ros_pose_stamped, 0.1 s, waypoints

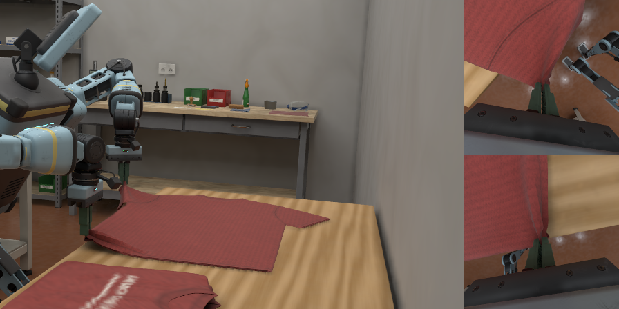R 433 -243 44, 0 1 -100, 2 -100 -1, 4. L 335 273 59, 0 0 -100, -84 -55 0, 4. Base. Camera 1048 -1601 492, -18 97 -16, 98 19 5
right_pose: {position: {x: 0.4328, y: -0.2425, z: 0.0437}, orientation: {x: -1.000, y: -0.008, z: 0.001, w: 0.004}}
right_gripper: {position: 0.0038}
left_pose: {position: {x: 0.3347, y: 0.2729, z: 0.0593}, orientation: {x: 0.879, y: -0.476, z: 0.002, w: 0.001}}
left_gripper: {position: 0.0043}
base: {forward: 0.0000, left: 0.0000, turn_left: 0.000}

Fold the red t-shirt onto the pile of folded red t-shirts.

right_pose: {position: {x: 0.4282, y: -0.2433, z: 0.0438}, orientation: {x: -1.000, y: -0.009, z: 0.001, w: -0.001}}
right_gripper: {position: 0.0058}
left_pose: {position: {x: 0.3306, y: 0.2727, z: 0.0600}, orientation: {x: 0.880, y: -0.476, z: 0.004, w: 0.001}}
left_gripper: {position: 0.0054}
base: {forward: 0.0006, left: -0.0006, turn_left: 0.000}
